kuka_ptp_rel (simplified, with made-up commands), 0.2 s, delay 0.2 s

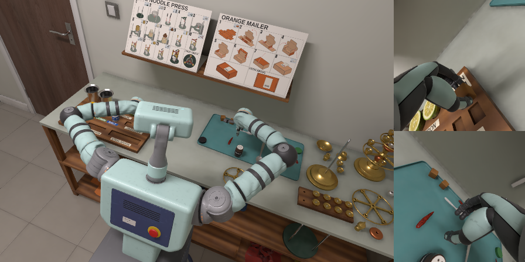R joints 120 66 -100 95 93 -67 84, 661 -199 123, 0 -1 -100, 100 -6 0, 37, tips 13 15 105, 18 64 105, 3 64 105. L joints 74 85 -52 119 84 -80 82, 566 279 78, 1 0 -100, -100 0 -1, 23, tips 14 -21 104, 18 -57 105, 3 -57 105. Torso joints 121. Base. Camera -349 -244 1056, 69 19 -70, 35 -93 9

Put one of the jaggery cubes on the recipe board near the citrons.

R: PTP_REL {A1 -0.10, A2 0.00, A3 0.01, A4 -0.15, A5 0.02, A6 0.13, A7 -0.19}
L: PTP_REL {A1 0.10, A2 -0.18, A3 -0.06, A4 -0.11, A5 0.01, A6 -0.16, A7 0.05}
L: GRIP(7.7)
SET_base({forward -7.6, left 26.3, turn_left -0.01})
